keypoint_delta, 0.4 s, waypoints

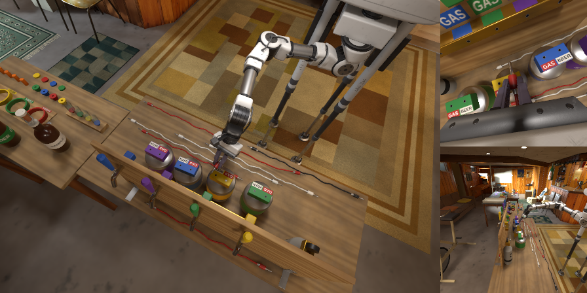R 34 805 352, -29 86 -43, -81 2 58, 16. Base. Camera 1085, 5 88 47, 100 -5 0

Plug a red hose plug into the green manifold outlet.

R463523447494495498517494475 B500500500
